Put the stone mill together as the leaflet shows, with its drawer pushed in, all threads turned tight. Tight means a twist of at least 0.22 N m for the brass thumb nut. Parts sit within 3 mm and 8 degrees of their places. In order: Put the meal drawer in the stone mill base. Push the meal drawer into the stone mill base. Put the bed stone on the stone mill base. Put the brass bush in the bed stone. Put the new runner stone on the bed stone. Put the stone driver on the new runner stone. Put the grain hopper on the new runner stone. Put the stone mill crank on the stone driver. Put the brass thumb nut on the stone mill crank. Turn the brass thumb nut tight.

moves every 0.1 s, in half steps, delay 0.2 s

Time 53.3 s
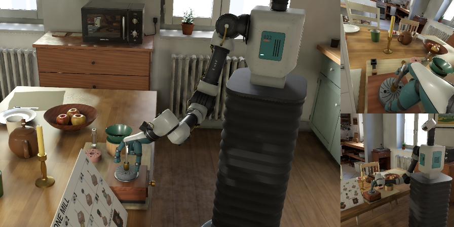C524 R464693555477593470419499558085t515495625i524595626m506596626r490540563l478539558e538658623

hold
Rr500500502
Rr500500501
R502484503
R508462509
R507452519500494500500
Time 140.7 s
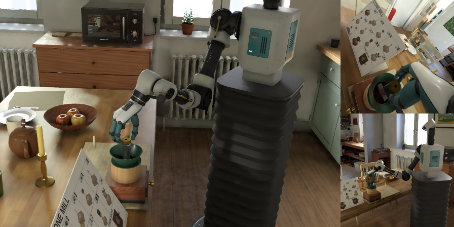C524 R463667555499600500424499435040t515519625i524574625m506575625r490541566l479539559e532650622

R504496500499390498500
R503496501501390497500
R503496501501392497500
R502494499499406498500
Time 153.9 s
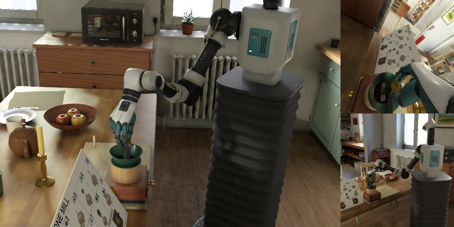C524 R463667555500600499452499412026t515527624i524568625m506569625r490540564l479539557e523650630

R501496502503610501500r500500497l500500498
R501496502503608501500t500513497r500501497l500500498
R502496503501608502500
R502496503501608502500r500501497l500501498
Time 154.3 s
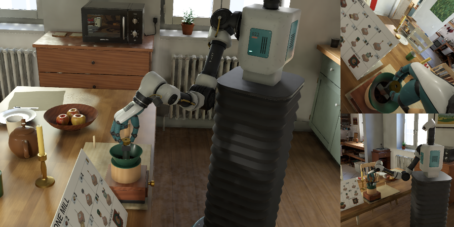C524 R463667554501600499403501476025t516527624i524567625m506568625r490540561l479540554e536648617

R502496503500606500500
R502496503500602500500
R502496503500590500500t499514496m500494498r500501499l500501499
R502496503502576499500
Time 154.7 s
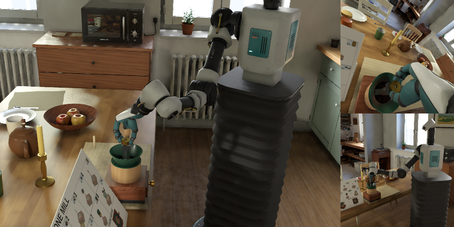C524 R463667554500600499415501553025t516527624i524567625m506568625r490541557l479540552e534637603

R502496503500570500500
R503496505500548500500i499495499r499501499
R503496505499520498500
hold
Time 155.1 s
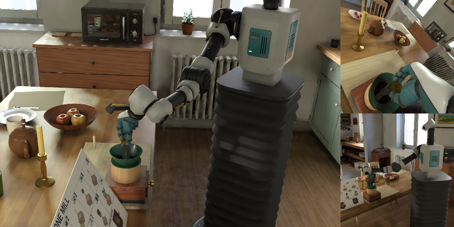C524 R463667554499600500461500592025t515526624i524566625m507568625r490542557l478541551e525619593

hold
R505496504500494500500t500509498i499497499m500496499
R504496502500486500500t500502500i500499500m500499500
R504498502500462500500t500499500i500502500m500502500
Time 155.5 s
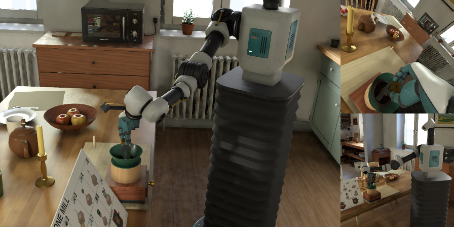C524 R463667554500600500470500595026t515526624i524566625m507567625r489543556l478541551e523615591

R504498502500436500500t499497500i500504500m500504500
R504498502500420500500t499495500i500507500m500507500r500500501l500500501
R503498501498406501500t499496499r500500503l500500503
R503498501498396501500i500504500r500499503l500499503
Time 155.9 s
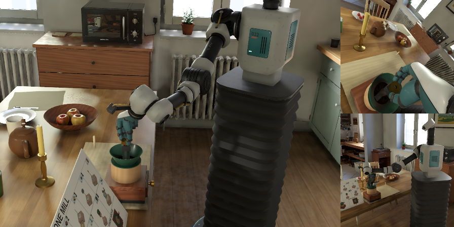C524 R462667555500600500446500584031t516522625i524568625m507569625r489543556l478541551e527625595

R503498501500390500500t500499500r500498506l501498505
R503498501501390502500r500499504l501499503
R503498501499390503500r500500504l500500503
R503496501498390501500r500500502l500500502
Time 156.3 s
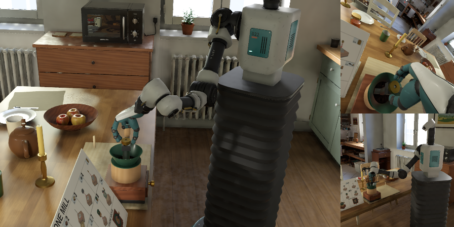C524 R463667555501600499403501525040t515519624i524574625m507574625r490541560l478540555e536642608

R503496501498390501500r500500502
R503496501498392501500r500500502l501500501
R503496501500390500500l501500501
R503496498500390500500r500499501
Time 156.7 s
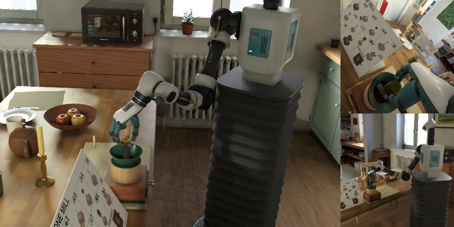C524 R463667555500600500416500445040t515519624i524574625m507574625r490541564l478540558e533650622

R503496498499390498500
R504494500499392498500
R503494501499390498500
R503494501499400498500
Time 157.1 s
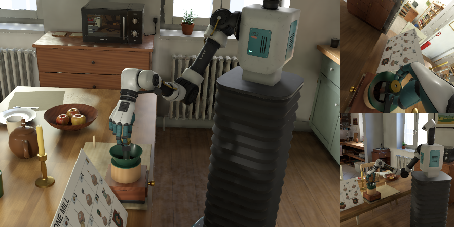C524 R463667555499600501484500401040t515519624i524574625m507574625r490540566l479540559e516647632

R503494501498440497500
R503494501499480498500
hold
hold
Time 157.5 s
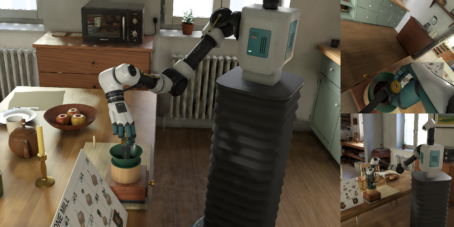C524 R462667554499600499548500412040t515519624i524574625m507574625r490540566l479540559e506636626

R504496502499504498500t500507500i500494500m500493500
R503496501500506500500t500503500i500500501m500499500
R503496501500506500500t500507499i500498500m499497499r500500499
R504498500500504500500t500504500i500495500m500495500r500500501
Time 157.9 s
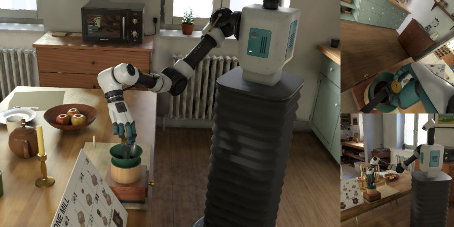C524 R463667555500600499549499413038t515520624i524573625m507573625r490540566l479540559e505636627

R503498501500504500500t500504500m500496500
R504496500500512500500t500503500i500495500m500499500r500500501
R503498501500550500500t500502500i500499500m500499500
R503498501500588500500t501508498i499497499m500496499r500500498l500500499
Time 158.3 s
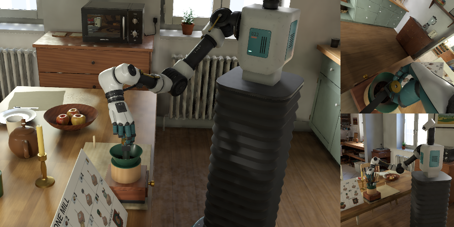C524 R463667555500600499546499411028t515525624i524568625m507569625r490540566l479540559e506637627

R504498502500604500500t502512497i499495498m500493498r500500497l500500497
R503496501500608500500t502514496i499494498m499492497l501500497
R503496501500610500500i499493498r500500497
R503496501500610500500t501512497r500500497l501501498
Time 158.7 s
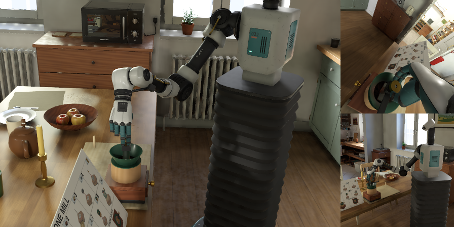C524 R463667555500600499492499400026t515527624i524568625m507569625r490540565l478540558e514646633

R501496502501610502500l500500498
R501496502501610502500m500493498r500500497l500500498
R501496502503610501500l500500498
R501496502503608501500t500512497r500501497l500501498
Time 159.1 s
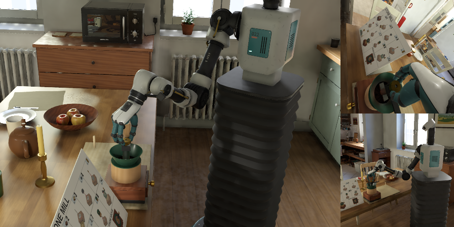C524 R463667555501600499422500438025t516527624i524568625m506568625r490540561l479540555e531651624

R501496502501608502500
R501496502500608500500
R501496502500608500500r500501498l500501498
R502496503500604500500
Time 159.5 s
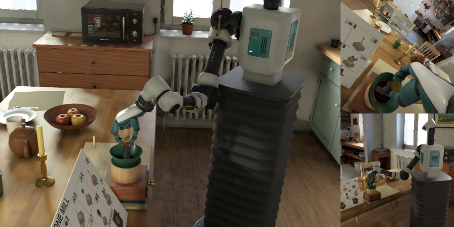C524 R463667554500600499401500515026t516527624i524567625m506568625r490541558l478541553e537644610

R502496503500590500500
R502496503500574500500i499495499m500495498r500502499
R502496503500566500500
R502496503499548498500
